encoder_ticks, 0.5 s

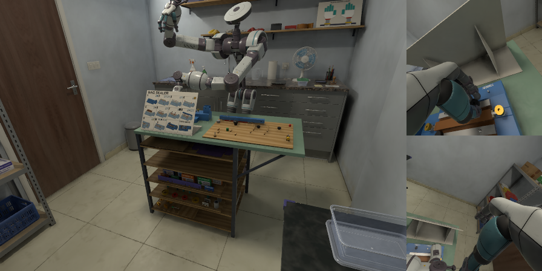R joints 113 47 -57 104 -104 106 -131, 650 -220 1494, 0 0 -100, 100 0 0, 119, tips 21 -14 152, 30 130 154, 6 130 155. L joints 69 1 -73 80 16 -107 98, 700 -176 921, 0 1 -100, -82 -57 -1, 15, tips 21 -38 153, 33 -71 154, 9 -75 154. Torso joints 544. Base. Camera 1834 1043 1395, -70 -58 -41, -63 78 -4
3336,2587,1400,3231,861,3257,562,119,21,-14,152,30,130,154,6,130,155,2829,2055,1219,2964,2231,831,3159,15,21,-38,153,33,-71,154,9,-75,154,544,0,0,2048

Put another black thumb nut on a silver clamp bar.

3336,2587,1400,3230,860,3257,562,119,21,-14,152,30,130,154,6,130,155,2829,2056,1221,2963,2232,833,3157,0,22,-50,150,32,-66,152,9,-69,151,544,0,0,2048
